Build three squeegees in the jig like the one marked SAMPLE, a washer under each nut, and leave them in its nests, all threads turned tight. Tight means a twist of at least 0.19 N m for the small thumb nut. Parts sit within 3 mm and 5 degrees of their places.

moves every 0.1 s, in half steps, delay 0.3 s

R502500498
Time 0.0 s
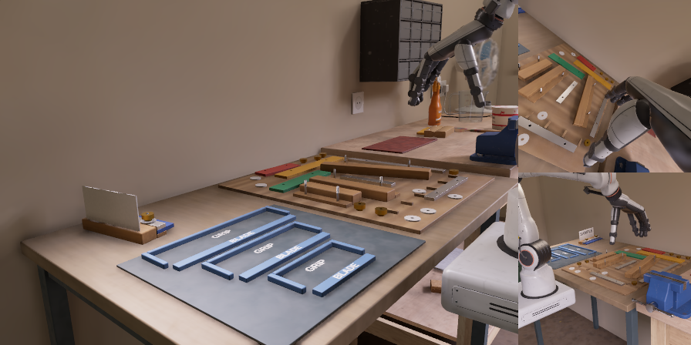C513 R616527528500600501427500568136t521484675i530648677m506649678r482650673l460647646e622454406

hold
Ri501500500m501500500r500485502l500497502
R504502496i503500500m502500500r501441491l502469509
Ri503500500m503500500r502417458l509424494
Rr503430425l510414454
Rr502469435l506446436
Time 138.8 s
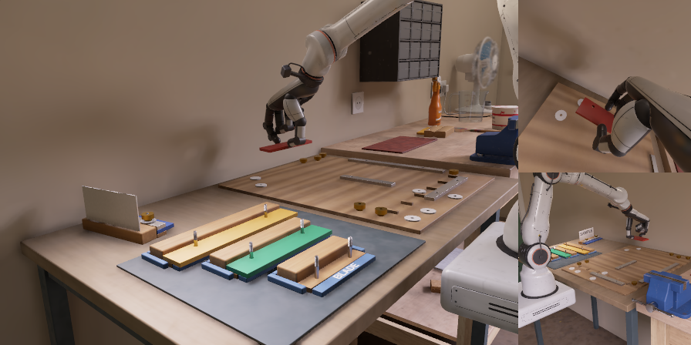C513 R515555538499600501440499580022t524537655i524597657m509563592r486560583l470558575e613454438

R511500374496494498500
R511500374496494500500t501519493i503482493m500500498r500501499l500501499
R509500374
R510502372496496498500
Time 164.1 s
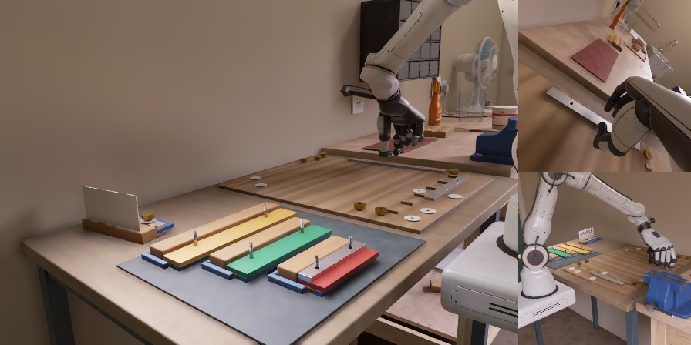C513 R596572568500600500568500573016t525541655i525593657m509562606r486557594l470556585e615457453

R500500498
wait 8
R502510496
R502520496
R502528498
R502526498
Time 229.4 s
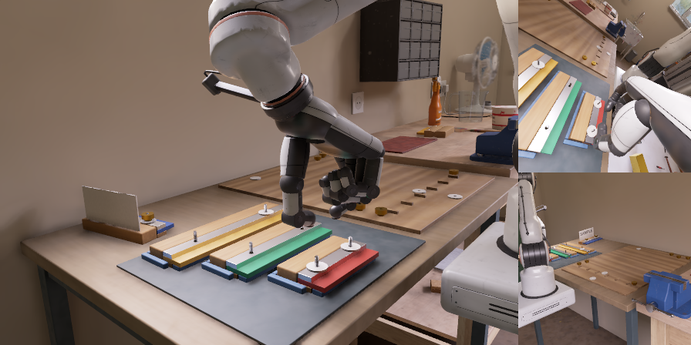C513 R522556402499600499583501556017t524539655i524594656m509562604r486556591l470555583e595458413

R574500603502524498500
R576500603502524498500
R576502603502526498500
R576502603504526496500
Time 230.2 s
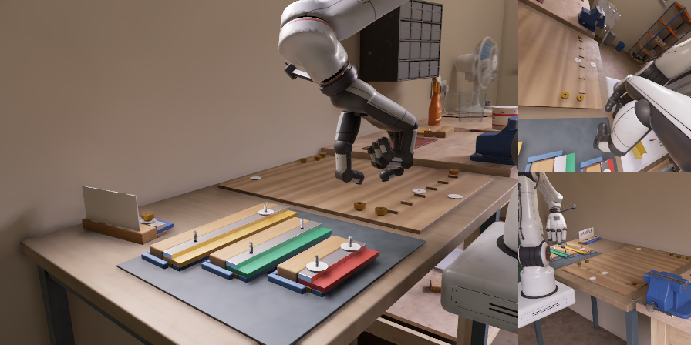C513 R552555446499600498597502524017t524539655i524594656m509561605r486557593l470555585e622452425

R576500601504524496500
R576502601504524496500
R576502603504526496500
R572504601504524496500
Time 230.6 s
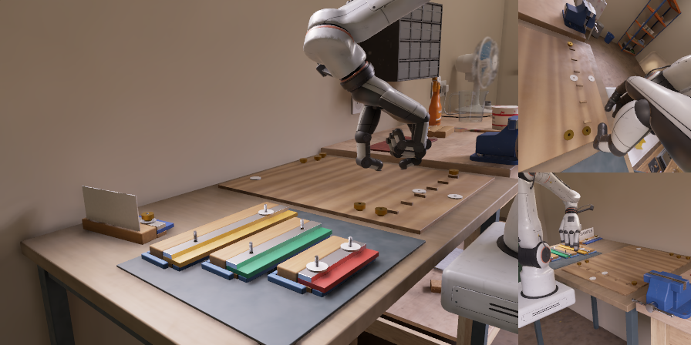C513 R567555468499600498600502506017t524539655i524594656m509561605r486557593l470555585e628452424

R570508595504522498500
R559520579504518498500
R545534560504514496500
R528550535504508496500
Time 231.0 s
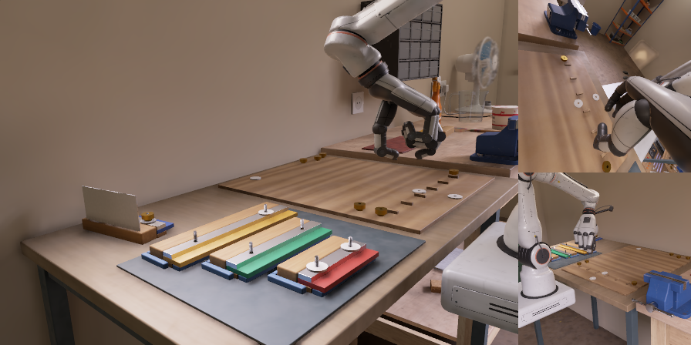C513 R582556490499600498599501488017t524539655i524594656m509561605r486557593l470555585e626452425

R515558517502504498500
R508554504
R504546500
R502530498
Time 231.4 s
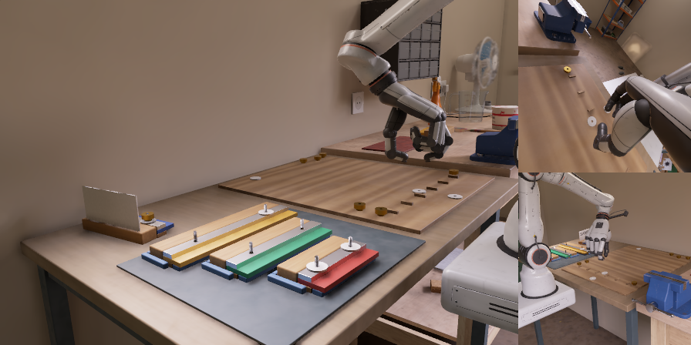C513 R590564501499600499598500478017t524539655i524594656m509561605r486557593l470555585e620452432

R502516498
hold
hold
hold
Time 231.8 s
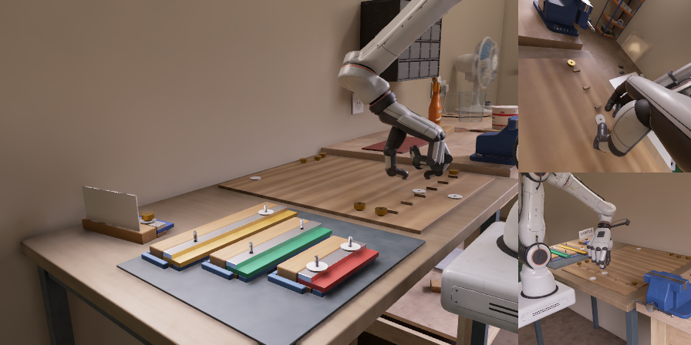C513 R590572502500600499598500478017t524539655i524594656m509561605r486557593l470555585e617453435

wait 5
R504506496
R506512494
R510518490
R510520490502502502500
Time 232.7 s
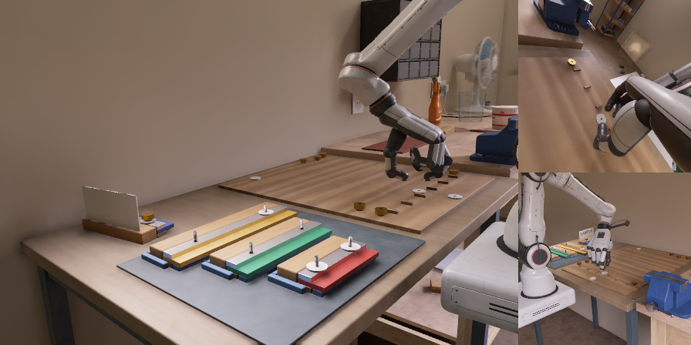C513 R590573502500600500598500478017t524539655i524594656m509561605r486557593l470555585e618453435

R508520492
R506518496
R504512498
R502508498
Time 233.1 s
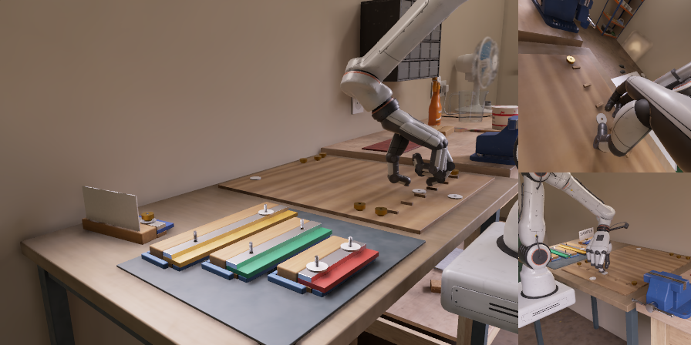C513 R591577500499600500597501477017t524539655i524594656m509561605r486557593l470555585e617453435

R502504498
hold
hold
hold
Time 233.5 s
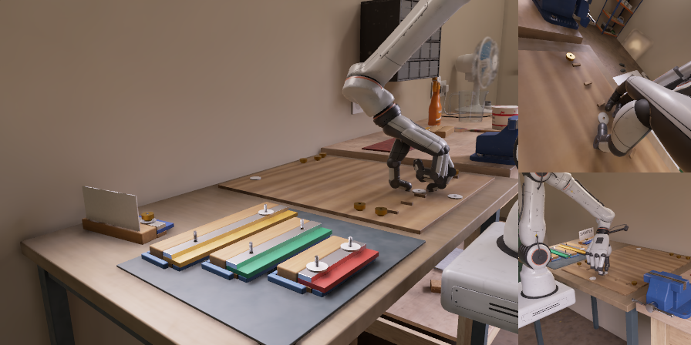C513 R592579500499600500597501477017t524539655i524594656m509561605r486557593l470555585e617453436

hold
R502502498t501505500i501496501
hold
Ri500495500
Rt500502500i500495500
Ri501495500
Rt500502500i501495500
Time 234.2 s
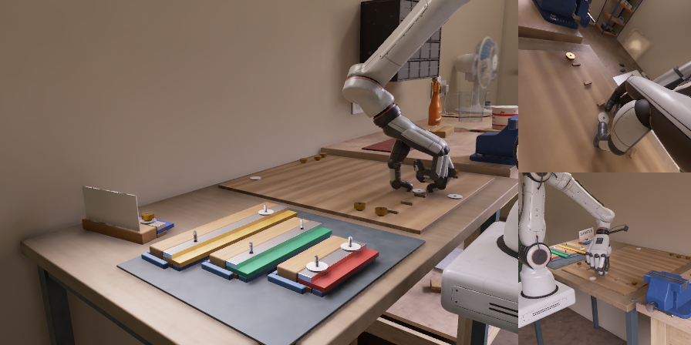C513 R592579500499600500597501477012t525543655i525592657m509561605r486557593l470555585e617453436

Rt500503500i501495500
R502502500t500500499i500498499
Rt500502498i500496498m500500497r500500497l501501498
Rt501505497i501494497m500500495r500500496l501501496
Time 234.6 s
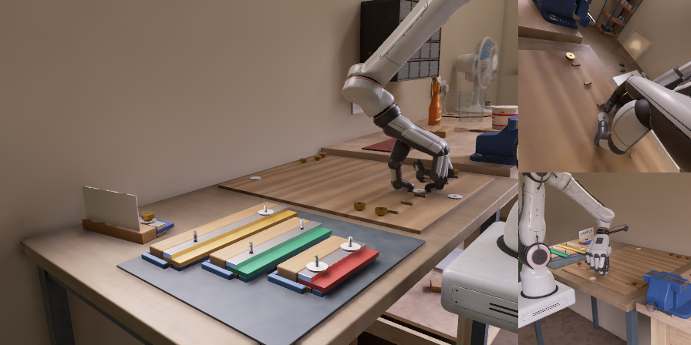C513 R592579500499600500597501477009t525545656i525588657m509561605r486557593l470555585e617453436

Rr500500496
R502500498t501507498i501494498m500500495r500500496l501501496
Rm500500496r500500496l501501497
Rt500507497m500500496r500501496l501501497
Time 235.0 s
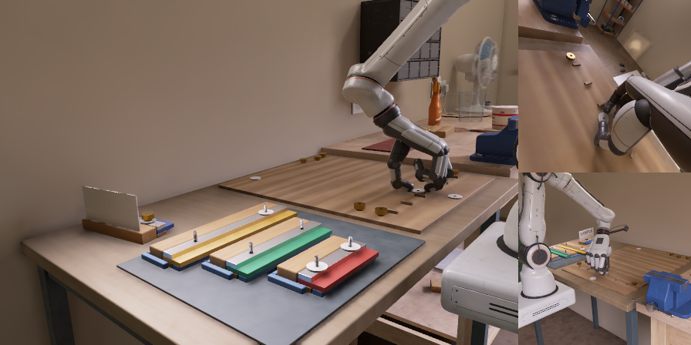C513 R592579500499600500597501477009t525544655i525588656m509561600r486557590l470556581e617453436

Rm500500496r500501496l500501497
R502500498m500500496r499501496l500500497
R502496498m500500496r499501496l500501497
R502488498t500505498m500501496r499501497l500501497
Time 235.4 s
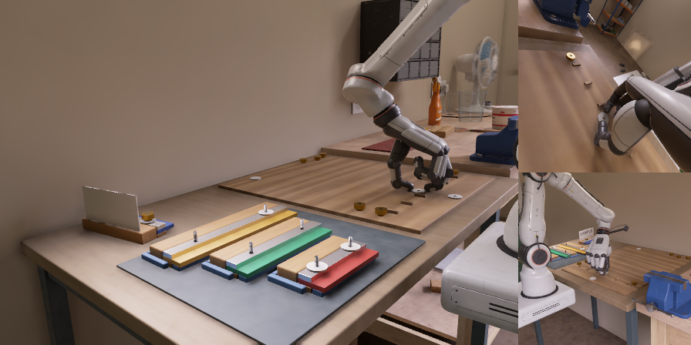C513 R592579500499600500597501477009t525544655i525588657m509562595r487558585l470558577e617453436

R502474498t500503498i500496498r500502498l500501498
R502458498t500503499m500501500r500502500l501500500
R502442498m500500503r500501502l501499502
R498432496500498498500
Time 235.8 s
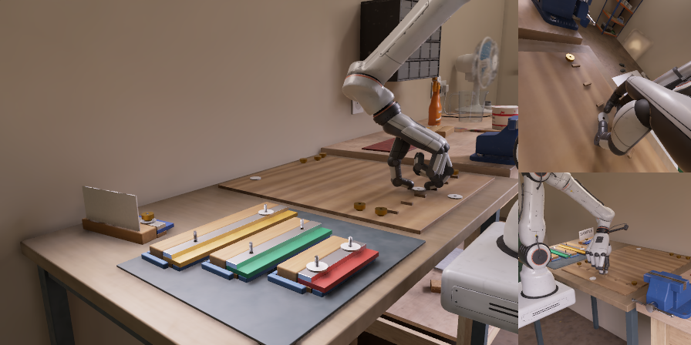C513 R592576500499600500597501478010t525544655i525588657m509562590r486559581l469559573e618453434

R490430490498496498500t501505498i501496498m500501501r499500500l501500500
R473442475498490498500i501495498m500501498r499501498l500501498
R452460456500484498500t501506498m500501497
R431476437500478498500t500507497i501494497r500501498
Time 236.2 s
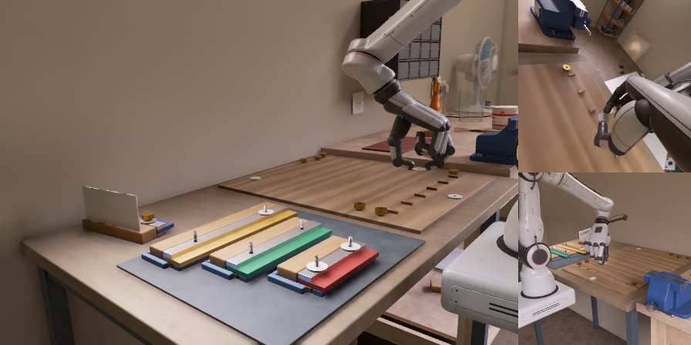C513 R590561499499600500598501479010t525544655i525588657m509563593r486560583l470558575e623452428

R413490422500472500500l500500499
R406500414498468500500m500500499
R404504410498466502500r500501499
R404502410498468502500
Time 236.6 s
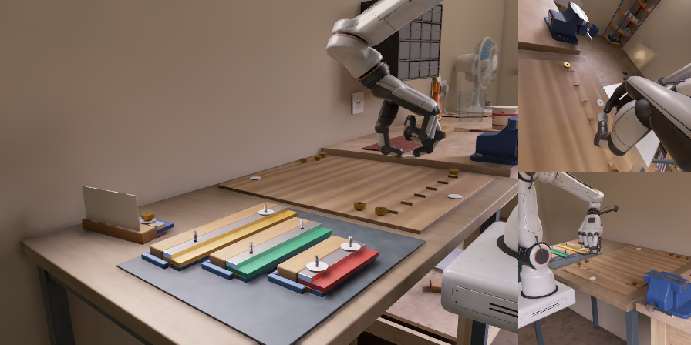C513 R576555487501600501600499495010t525544655i525588657m509564590r486560580l469559573e625452425

R404502412498468504500
R402502412496468504500
R404502410496466502500
R404504410496466502500
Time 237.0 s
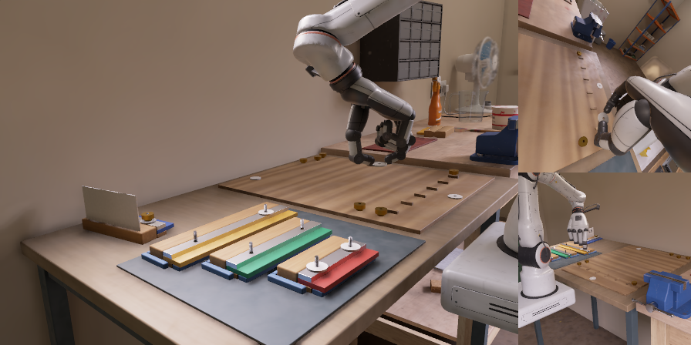C513 R558555471502600501599498516010t525544655i525588657m509564589r486561580l469559573e621452426

R404504412496468504500
R408506416496468504500
R415510420498470504500
R429522433498476504500
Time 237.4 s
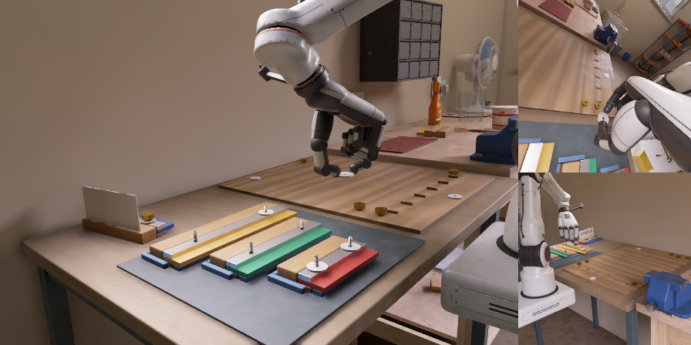C513 R534555450502600501590498543010t525544655i525588657m509564589r486561580l469559573e605454425

R448536450498482504500
R469546469496488504500
R489548485
R500538496498498504500
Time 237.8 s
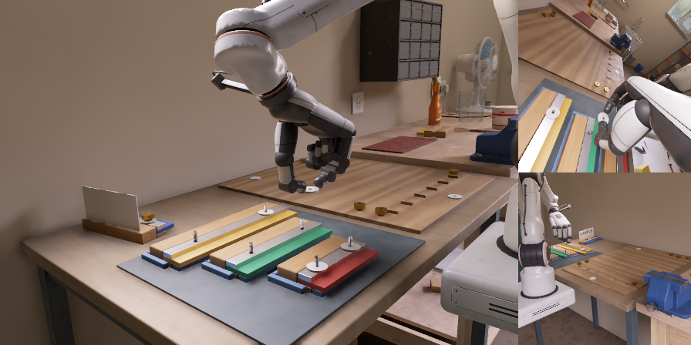C513 R518559436502600501581498558010t525544655i525588657m509564589r486561580l469559572e592459420

R502524498
R502512498
Rt501506498i501495498
Rt500504499i500497499
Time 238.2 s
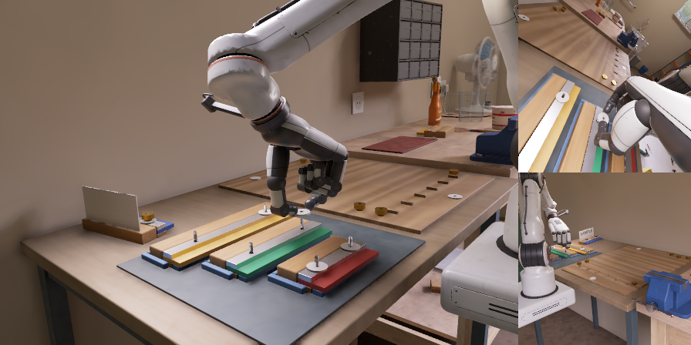C513 R515567434500600500580499561010t525544655i525588657m509564589r486561580l469559573e589460419

Rt500503499m500500502r500499502l501500502
Rm500499504r500499503l501499503
Rm500499504r500499503
Rm500499503r500499502l501499502
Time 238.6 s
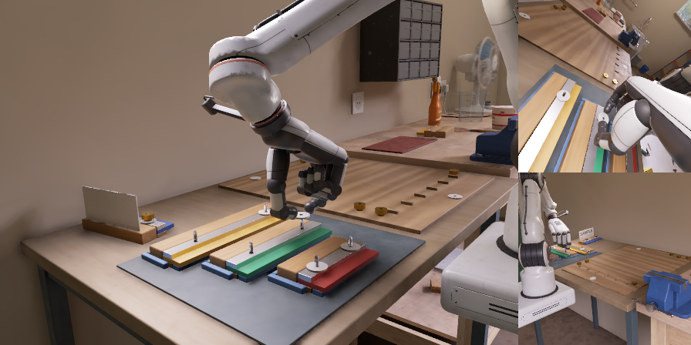C513 R515567434500600500580500561010t525544655i525588657m509564590r486561580l469559573e589460419

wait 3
R504502500
hold
R506502502
R506504502
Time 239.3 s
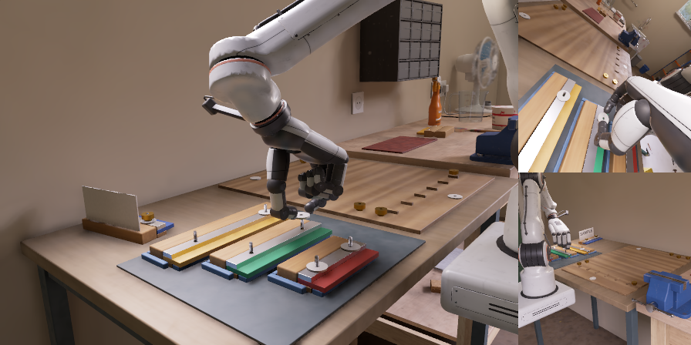C513 R515568434500600500580500561010t525544655i525588657m509562594r486559584l469557576e589460419

R504506500
R504508498
R504510498
R504510500
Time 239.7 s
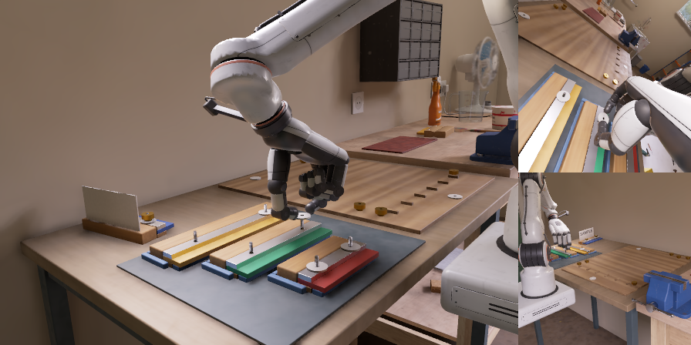C513 R516568434500600500580500561010t525544655i525588657m509562594r486559584l469557576e589460419

R502512500
R502512498
R504512498
R504510498
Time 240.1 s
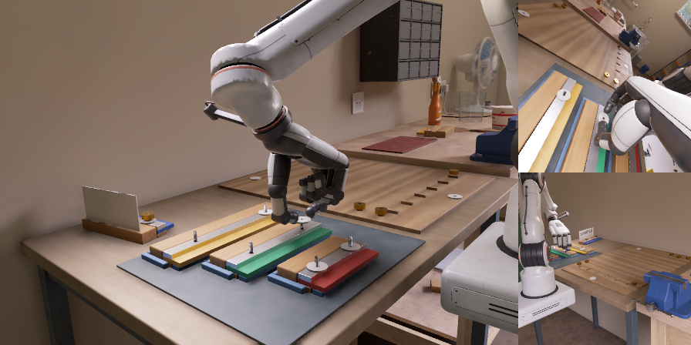C513 R516570434500600500580500561010t525544655i525588657m509562594r486559584l469557576e588461419

R504510500
R502510500
R504508500
hold
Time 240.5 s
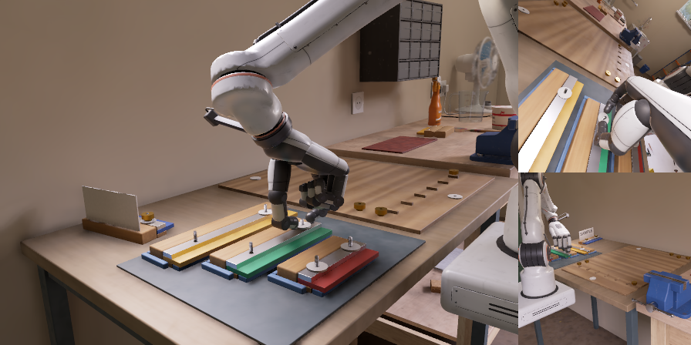C513 R516573434500600500580500561010t525544655i525588657m509562594r486559584l469557576e587461419

R504502498t500504498m500500501r500500501
hold
Rr499500500
Rt500502499i500498499m500500499r500500499
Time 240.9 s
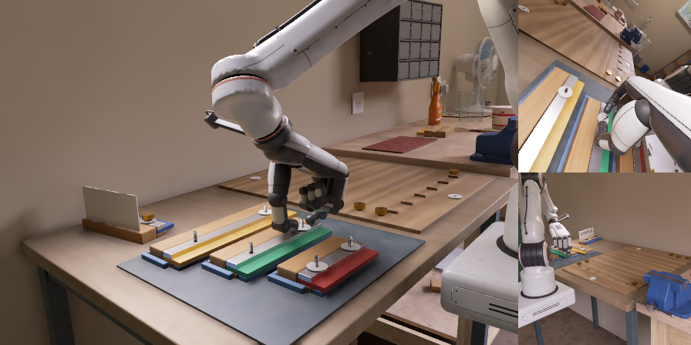C513 R516574434500600500580500561010t524544655i525588657m509562594r486559584l469557576e587461419

R504500500t500501500i500499500
Rt500499500i500501500
Rt500498500i500502500
R502500498t500497500i500503500
Rt500496500i499505500m500500505r500499503l500499502
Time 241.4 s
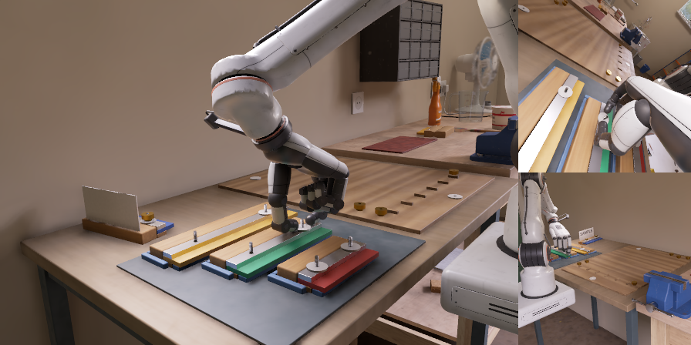C513 R516573434500600500580500561010t524544655i525588657m509562594r486559584l469557576e587461419

Rm500499508r500498507
Rt500499500m500500508l500499502
R504498500m500500506r500499506l500500502
R504490500l501500502
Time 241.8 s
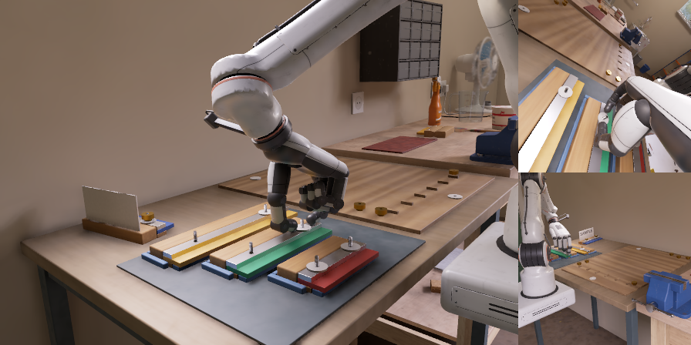C513 R516573434500600500580500561015t524540655i524592657m509562597r486558586l469557577e587461419

R504474500m500500502l501500502
R502454498m500500501r500500501l501500502
R502438498m500500501l500500502
R502428502l500500503
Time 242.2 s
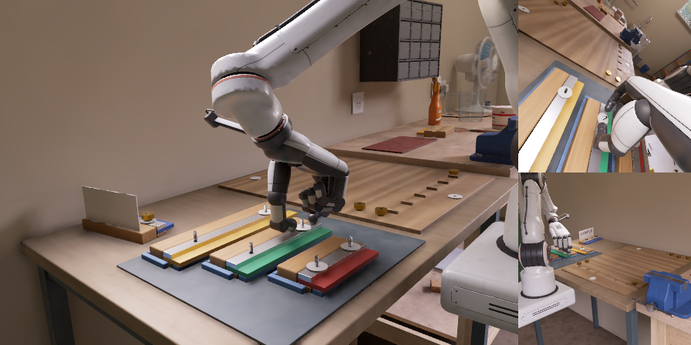C513 R516572434500600500580500561017t524540655i524594657m509562604r486557593l469556580e589461419

R499430514502498500500t500499500i500501500
R497440532502494500500
R491458558500488498500l501499501
R484478587500484498500
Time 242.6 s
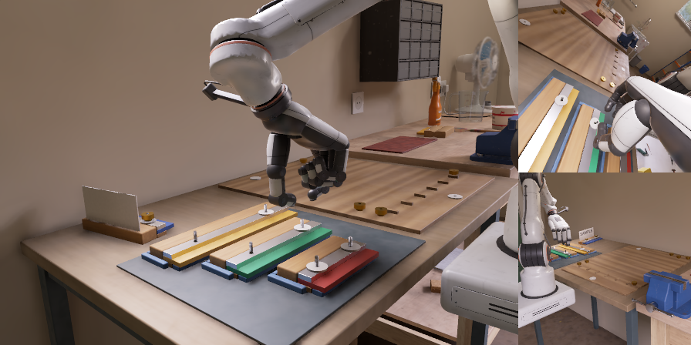C513 R516557435500600500579501561017t524540655i524594657m509561605r486557593l469556583e594458420

R479492607500482500500
R479498617502480500500
R479500623502478502500
R479500625502476502500
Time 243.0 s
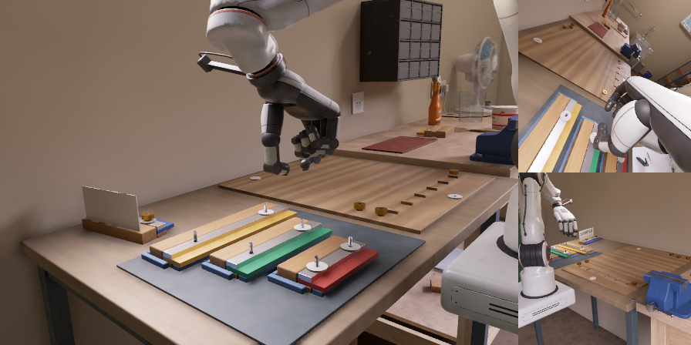C513 R512549450500600499573500568018t524539655i524595657m509562605r486557593l470555584e595458424

R479500623504476502500
R479500625504478502500
R479502625504478502500
R479502623504478502500
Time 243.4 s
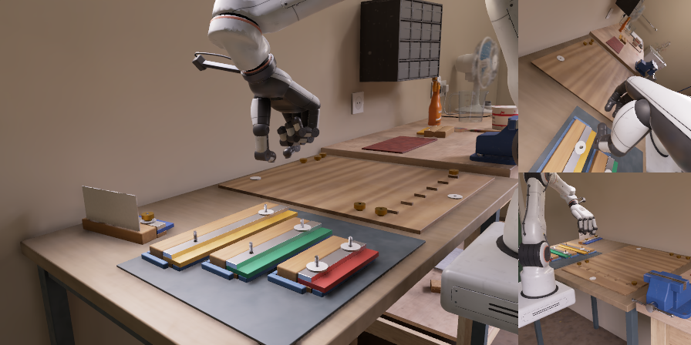C513 R507549476501600498561501580018t524539655i524595657m509562605r486557593l470555584e593459430

R477500623504478502500
R477500623504478504500
R479502625504478504500
R479502623504478504500
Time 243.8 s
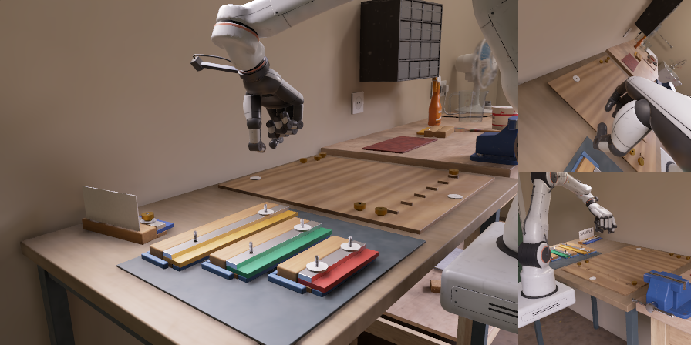C513 R501549503501600499547501588018t524539655i524595657m509562605r486557593l470555584e588462438

R481506615502478504500
R484514599504482502500
R489530578504486502500
R494548552504490504500
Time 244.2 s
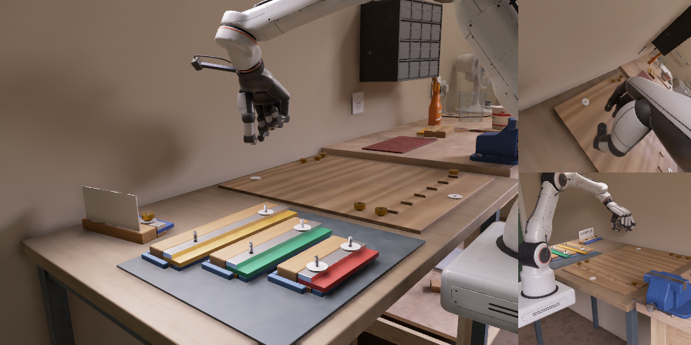C513 R496549527501600499533501594018t524539655i524595657m509562605r486557593l470555584e584465445

R499560526
R502570508
R502568500
R502560498
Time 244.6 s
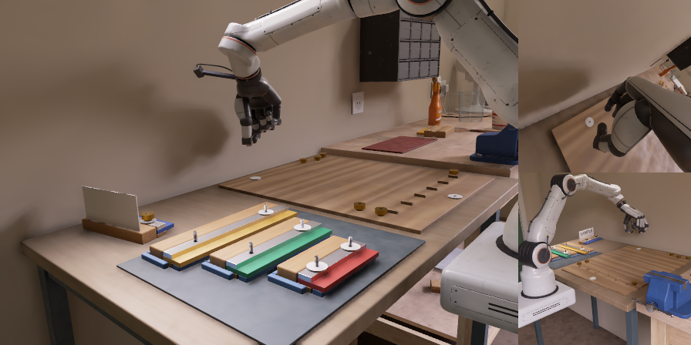C513 R493557545501600499522501597018t524539655i524595657m509562605r486557593l470555584e579472454

R504542498
R504524498
R504512498
hold
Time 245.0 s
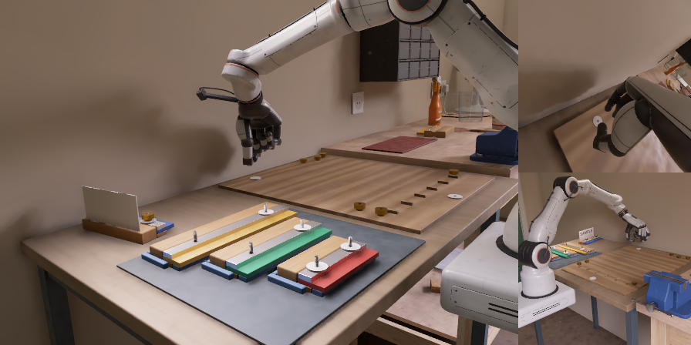C513 R492570546500600500522500597018t524539655i524595657m509562605r486557593l470555584e577474456

hold
hold
hold
hold
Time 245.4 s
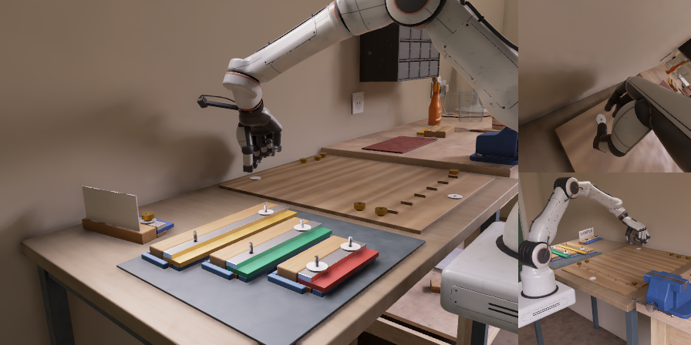C513 R492572546500600500522500597018t524539655i524595657m509562605r486557593l470555584e577474456

hold
R504500498500498500500
hold
R504502498500500500500
R506508500
R508514502
R510520504
R510522504500500498500
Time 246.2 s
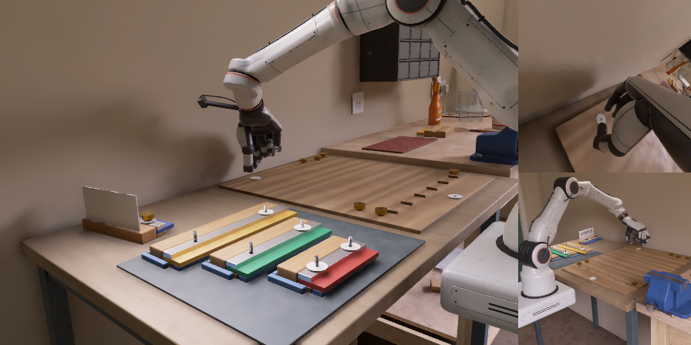C513 R492572546500600500522500598018t524539655i524595657m509562605r486557593l470555584e577474456

R508520502
R506516500
R504510500
R504506500
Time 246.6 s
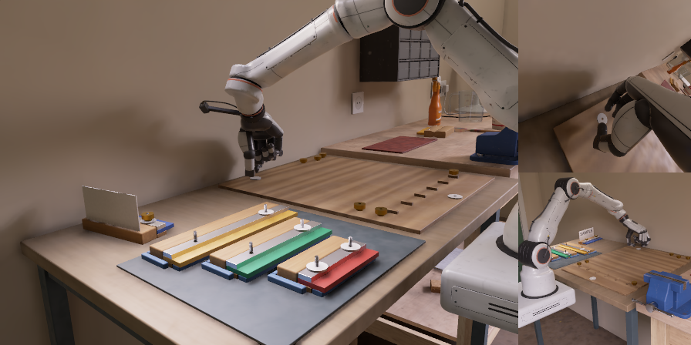C513 R493577547501600500522500598018t524539655i524595657m509562605r486557593l470555584e576475457

R504504498
hold
hold
hold
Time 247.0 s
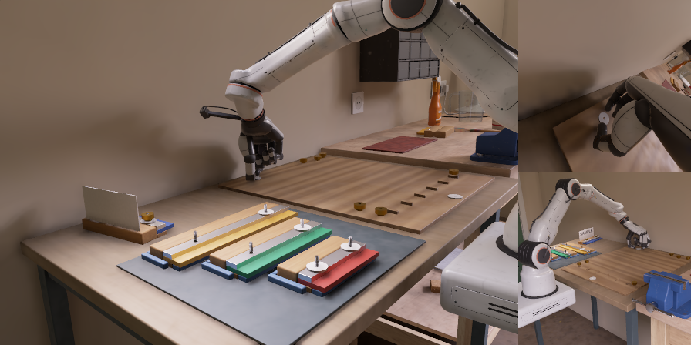C513 R494579547501600500522500598018t524539655i524595657m509562605r486557593l470555584e575476457

hold
Rt500505500i500495500
hold
Ri501495500
Rt500502500i501495500
Ri501495500
Rt500502500i500495500
